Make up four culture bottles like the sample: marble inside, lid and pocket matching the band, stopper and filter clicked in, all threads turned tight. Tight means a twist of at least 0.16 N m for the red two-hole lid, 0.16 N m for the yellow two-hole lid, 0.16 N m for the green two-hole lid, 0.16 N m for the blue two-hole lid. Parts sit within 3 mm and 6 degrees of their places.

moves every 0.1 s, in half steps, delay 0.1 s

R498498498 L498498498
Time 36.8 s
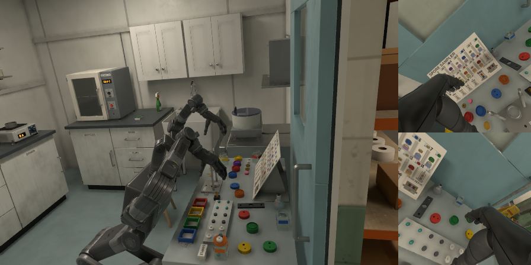C519 R499655539500600500596500471096t515488623i521606624m504606625r487607622l472604602e448630476 L508639639500600500404500529096t515512623i521394624m504394625r487393622l472396602e445639692

R496494498 L496494498
R494486500e504496502 L494486500e496488502
R492476500500500498500e506488502 L492474500500500498500e490476504
R492464502e502478504 L492464500e486462506
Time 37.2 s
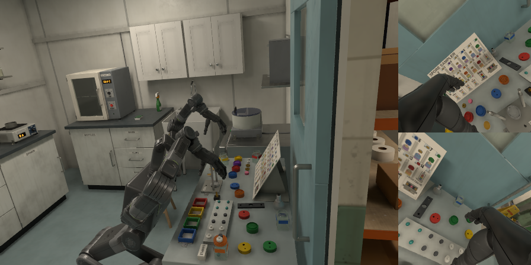C519 R498653539500600500596500471096t515488623i521606624m504606625r487607622l472604602e448630476 L508637639500600500404500529096t515512623i521394624m504394625r487393622l472396602e445638692

R494460500e498468504 L492460500e486452506
R496452500e494460506 L494452500e484442504
R496444498500500498500e492456508 L496444500500500498500e482436502
R496440498e492456510 L496440498e484434498
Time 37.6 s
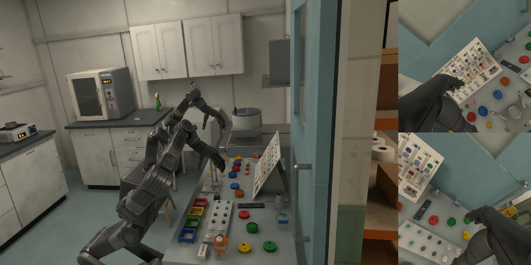C519 R498644540501600500596499471096t515488623i521606624m504606625r487607622l472604602e447623477 L507628639501600500404501529096t515512623i521394624m504394625r487393622l472396602e442629693

R498446498e490456508 L498446498e486438500
R498450498500500500500e490454508 L498448498e488440500
R498454498e490456506 L498452498e488444502
R498456498e490458506 L498456498e488446502
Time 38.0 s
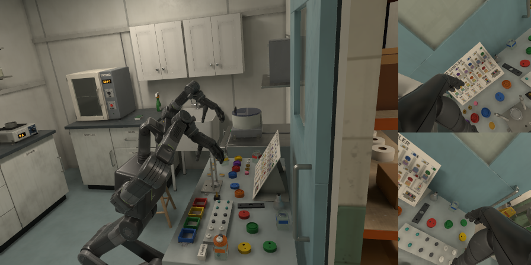C519 R497633540501600500596499471096t515488623i521606624m504606625r487607622l472604602e445614478 L507618639501600500404501529096t515512623i521394624m504394625r487393622l472396602e439616692

R498456498e490458506 L498456498e488446502
R498458498e490458506 L498456498e490446502
R498454498e490456506 L500452498e490444500
R500456498e490456506 L500454498e492446500
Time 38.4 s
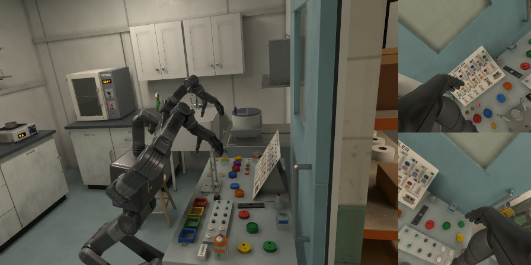C519 R497625540501600500596499471096t515488623i521606624m504606625r487607622l472604602e443606479 L507609639501600500404501529096t515512623i521394624m504394625r487393622l472396602e436605692

R500456498e492458506 L500456498e492448502
R500456498e492458506 L500456498e492448500
R500456498e492458506 L500456498e492448500
R500458498e492458506 L498456498e494450500
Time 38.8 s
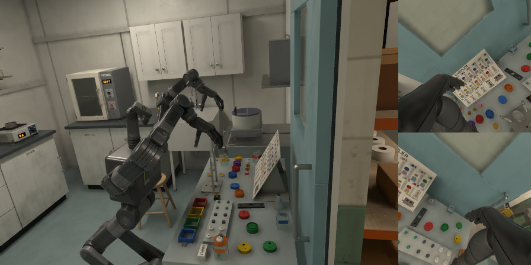C519 R497616540501600500596499471096t515488623i521606624m504606625r487607622l472604602e441597480 L507600639501600500404501529096t515512623i521394624m504394625r487393622l472396602e435594692

R500456498e494458506 L500454496e496450500
R500456496e494458506 L500456496500500500500e496450500
R500456496e494458506 L500456496e496448498
R500460496500500502500e494460504 L500458498e496452500
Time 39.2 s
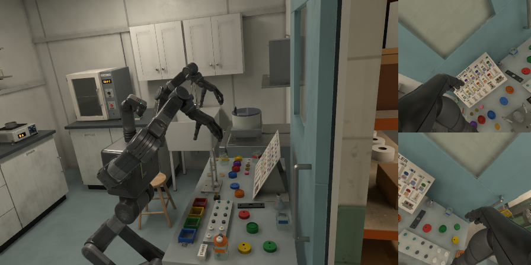C519 R498607540501600500596499471096t515488623i521606624m504606625r487607622l472604602e440589481 L507592639501600500404501529096t515512623i521394624m504394625r487393622l472396602e434584692

R500460498e496460506 L500456498e496452500
R500458498e496460504 L502456498e498452500
R502454498e496458504 L502456496500500502500e498450498
R502456496e496458504 L500456496e500452498
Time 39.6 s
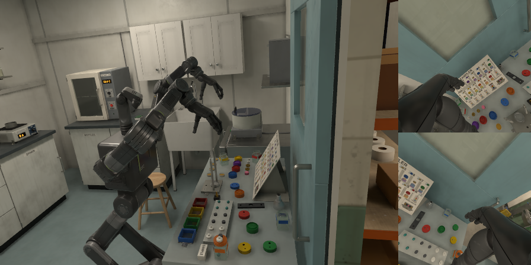C519 R498599540500600499596500471096t515488623i521606624m504606625r487607622l472604602e439581482 L508583639501600500404501529096t515512623i521394624m504394625r487393622l472396602e433574692

R500458496e498460502 L500456496e498454500
R500456496e498460502 L500454498e498454500
R500456498e500460502 L502456498e500454500
R500460498e500460502 L500460496e500456502
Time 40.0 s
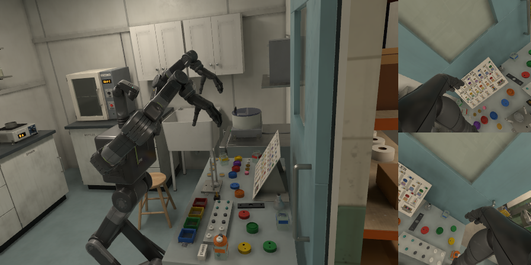C519 R498591540500600500596500471096t515488623i521606624m504606625r487607622l472604602e438573482 L508575639500600500404500529096t515512623i521394624m504394625r487393622l472396602e433564691

R500466498e502464498 L500466496e502460506
R500474496e502472498 L500474496e502468506
R500484496e502484498 L500482498e502480504
L500492498e502494500
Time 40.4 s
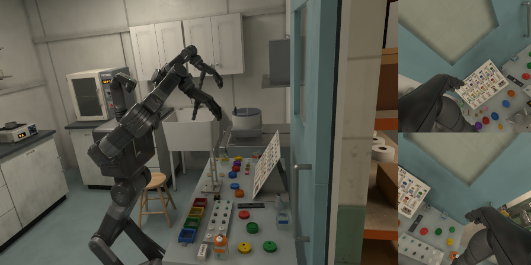C519 R498585540500600499596499471096t515488623i521606624m504606625r487607622l472604602e438566482 L508569639500600500404500529096t515512623i521394624m504394625r487393622l472396602e433556692

hold
hold
hold
hold
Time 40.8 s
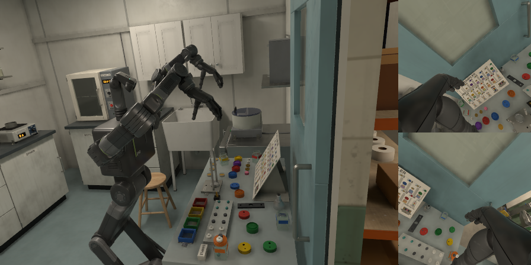C519 R499585539500600499596500471096t515488623i521606624m504606625r487607622l472604602e438565482 L508568639500600500404500529096t515512623i521394624m504394625r487393622l472396602e433556692

hold
B500503500
B502510501
B504520503
B506531504
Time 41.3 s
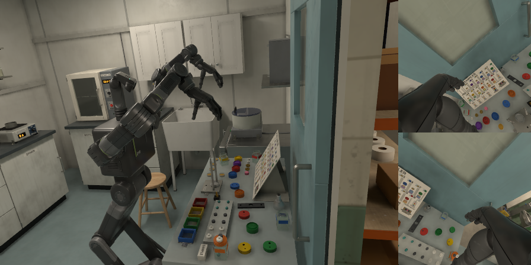C519 R499584540500600500596499471096t515488623i521606624m504606625r487607622l472604602e439565484 L508568639500600500404500529096t515512623i521394624m504394625r487393622l472396602e433556694

R506498512500500502500 B507540505
B508547506
B509552507
R500498498 B509556508
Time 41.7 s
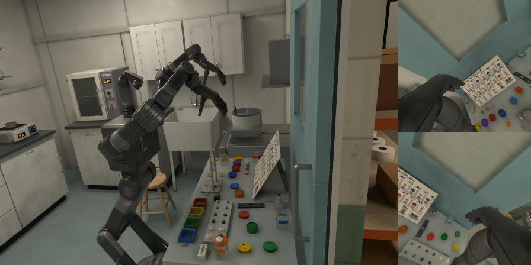C519 R507584557500600500596500472096t515488623i521606624m504606625r487607622l472604602e448565499 L515568656500600500404500528096t515512623i521394624m504394625r487393622l472396602e439556709

B509556508
B509555507
B509552507
B508548506
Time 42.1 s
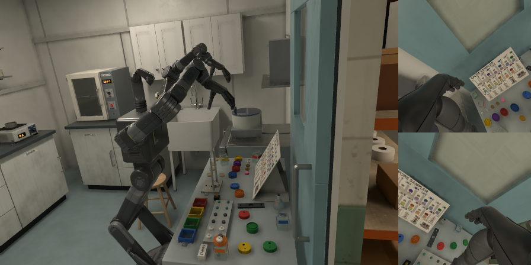C519 R518584581500600500597500475096t515488623i521606624m504606625r487607622l472604602e460565521 L524568681500600500403500526096t515512623i521394624m504394625r487393622l472396602e447556731

B507542506
B506534504
B505524503
B503514502
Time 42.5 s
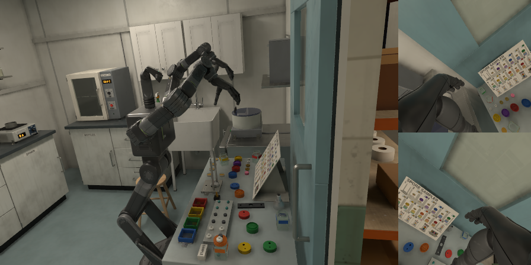C519 R527584600500600500597500476096t515488623i521606624m504606625r487607622l472604602e469565538 L531569700500600499403500524096t515512623i521394624m504394625r487393622l472396602e452555748

hold
hold
hold
hold
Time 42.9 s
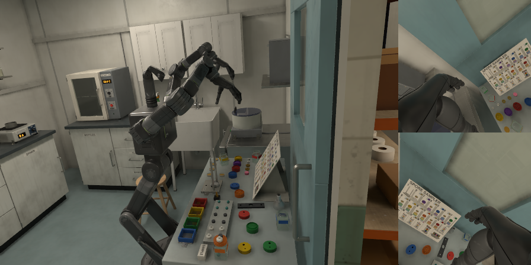C519 R528584602500600500597500477096t515488623i521606624m504606625r487607622l472604602e471565541 L532568702500600500403500524096t515512623i521394624m504394625r487393622l472396602e454555751

hold
hold
hold
hold
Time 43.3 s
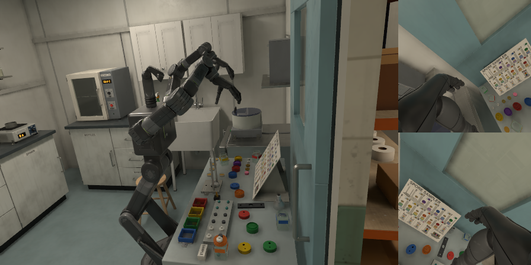C519 R528584603500600500597500477096t515488623i521606624m504606625r487607622l472604602e472565542 L532568703500600500403500524096t515512623i521394624m504394625r487393622l472396602e453556752

hold
hold
hold
hold
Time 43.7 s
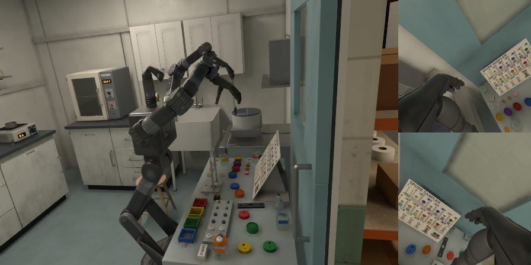C519 R528584603500600500597500476096t515488623i521606624m504606625r487607622l472604602e471565542 L532568702500600500403500524096t515512623i521394624m504394625r487393622l472396602e454555751

R498500504502500500500
R496504508508500502500
R494508514516498502500e498504492
R492510522526498505500e494506486
